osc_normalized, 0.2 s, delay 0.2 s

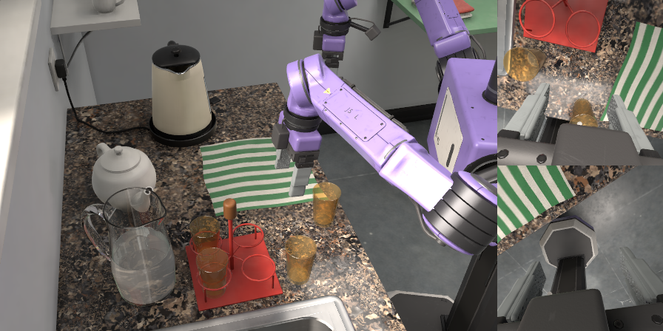R 391 -164 1092, 0 0 -100, 0 -100 0, 94. L 459 207 1086, 12 5 -99, 40 -92 0, 74. Base. Camera 430 988 1764, 11 -76 -64, -99 -14 0

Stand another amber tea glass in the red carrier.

[0.000, 0.000, 0.000, 0.000, 0.000, 0.000, -1.00, -0.125, -0.098, -0.081, 0.010, -0.023, -0.015, -0.69, 0.000, 0.000, 0.000]
